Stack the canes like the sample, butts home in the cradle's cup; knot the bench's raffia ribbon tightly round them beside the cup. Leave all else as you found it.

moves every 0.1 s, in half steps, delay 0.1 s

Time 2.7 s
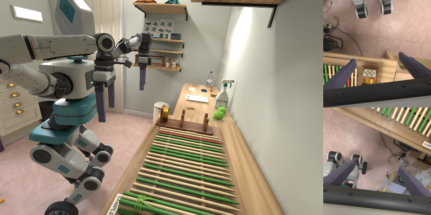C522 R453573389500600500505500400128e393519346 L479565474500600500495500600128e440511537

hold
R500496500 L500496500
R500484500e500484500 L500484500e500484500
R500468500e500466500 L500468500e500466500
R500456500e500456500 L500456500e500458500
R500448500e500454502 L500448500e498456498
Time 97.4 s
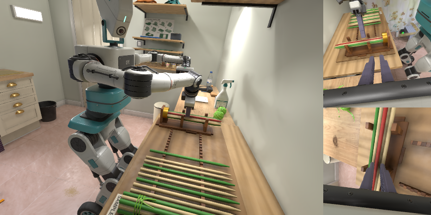C522 R548593448511587548482549415017e487533365 L544568514482558420403500522016e486528593

R485494406484500504500
R479500403482500507500
R469512405482500507500
R463522409482500505500e461486461
R461524409482500505500
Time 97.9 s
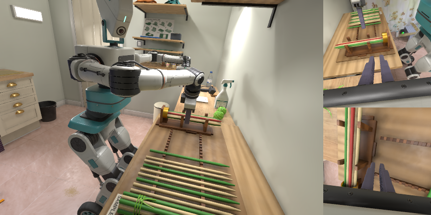C522 R542594422507594534480534408014e479529355 L544568514482557420403500522016e486528593

R459522411482500505500
R461522409482500505500
R461524409482500505500
R461524409482500505500
R461522409482500505500
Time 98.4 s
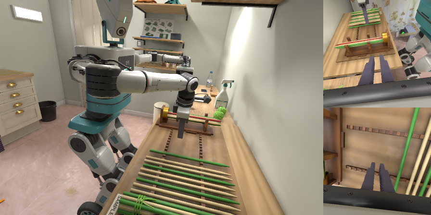C522 R532600397504598518479518404014e467528345 L544567514482558420403500522016e486529593

R459522409482500505500e455496473
R461522411484500504500e461496479
R463522415484500504500
R470518431486500504500
R483508464492500502500
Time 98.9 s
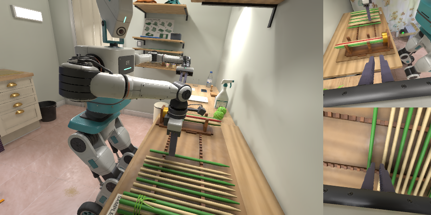C522 R521607373500600502479503402014e455528338 L544568514482558420403500522016e486529593

R494504490
hold
hold
R526506495
R550512488
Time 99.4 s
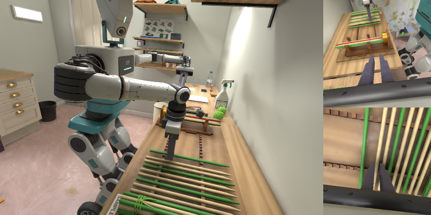C522 R520607370500600500479500402014e453528337 L544567514482558420403500522016e486529593

R554516488
R544518491
R524522495
R510524498
R502516498
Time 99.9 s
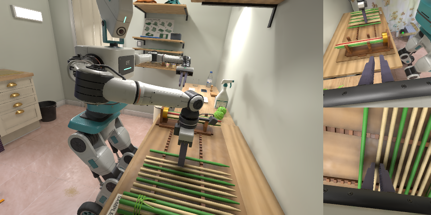C522 R531613367499600501479500402014e462531342 L544568514482558420403500522016e486529593

hold
hold
R500500498498500500496
hold
hold
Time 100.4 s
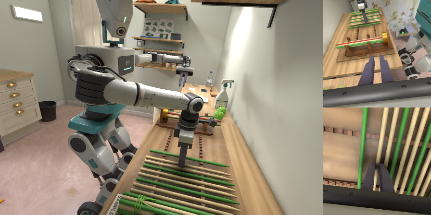C522 R532614367500600500479500402013e463531342 L544568514482558420403500522016e486529593

hold
R500494500
R502474502
R506450512500500498497
R517442541504500498500e516472512
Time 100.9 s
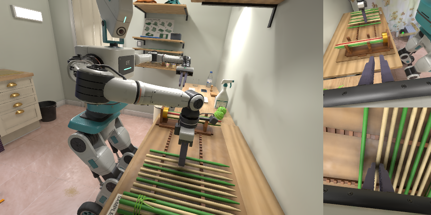C522 R532610368500600500479500402011e463531342 L544568514482558420403500522016e486529593

R528446569506500500500
R535458587510500500500
R535468595516500498500
R533474599518500495500
R533476599518500495500
